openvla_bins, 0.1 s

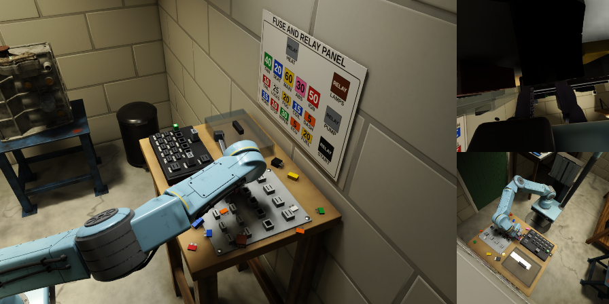R -37 64 941, -38 21 90, -83 35 -43, 26. Base. Camera 1509, 0 -78 -63

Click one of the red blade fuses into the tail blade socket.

128 129 128 128 128 128 92 128 128 128
